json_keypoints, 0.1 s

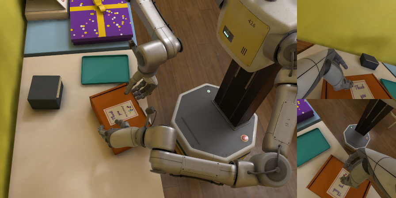R 600 3 142, 62 -10 -78, -78 -6 -62, 28, tips 15 29 134, 25 73 136, 7 73 136, -11 74 132. L 726 81 114, 2 -79 -61, -100 1 -5, 26, tips 13 -20 135, 16 -78 135, 7 -47 80, -11 -44 71. Base. Camera 870 545 1016, -30 -46 -84, -88 47 5
{"right": {"points": [525.4, 15.7, 234.8, 618.9, 4.6, 156.6, 581.0, 1.9, 126.6], "thumb": [14.9, 28.6, 134.2], "index": [24.6, 73.0, 135.6], "middle": [6.7, 73.4, 135.6], "ring": [-11.3, 73.5, 131.7]}, "left": {"points": [723.1, 175.9, 187.2, 702.7, 81.2, 112.7, 749.2, 80.9, 114.9], "thumb": [13.5, -20.0, 135.0], "index": [16.3, -78.3, 135.5], "middle": [7.1, -47.0, 80.4], "ring": [-11.1, -43.6, 71.2]}, "base": [0.0, 0.0, 0.000]}

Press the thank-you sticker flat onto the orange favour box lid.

{"right": {"points": [489.2, -31.3, 248.8, 599.6, -37.2, 191.3, 553.6, -38.8, 142.3], "thumb": [12.9, 17.6, 134.2], "index": [24.6, 84.0, 135.6], "middle": [6.7, 84.4, 135.6], "ring": [-11.3, 84.5, 131.7]}, "left": {"points": [699.4, 222.1, 214.5, 673.3, 127.5, 139.6, 731.3, 127.0, 142.5], "thumb": [12.5, -12.0, 134.0], "index": [16.3, -89.3, 135.5], "ring": [-11.1, -43.6, 71.3]}, "base": [-0.1, -0.1, 0.000]}
